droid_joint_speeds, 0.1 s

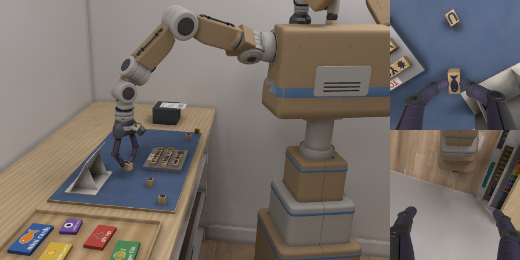R joints 149 -13 -120 76 -59 65 92, 346 -12 351, 0 0 -100, 0 100 0, 126, tips 0 -74 146, 0 74 147. L joints 45 124 -128 78 -12 35 19, -134 714 61, -1 1 -100, -72 69 1, 15, tips 0 15 146, 0 -17 146. Torso joints 493. Base. Camera -1377 659 629, 93 -13 -35, -13 -99 2

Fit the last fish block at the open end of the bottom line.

[0.00, 0.00, 0.00, 0.00, 0.00, 0.00, 0.00, 0.00, 0.000, 0.000, 0.000, 0.000, 0.000, 0.000, -0.01, 0.45, 0.59, 0.94, -0.63, -0.58, 1.48, 1.00, 0.000, 0.000, 0.000, 0.000, 0.000, 0.000, 0.000, 0.000, 0.000, 0.00]
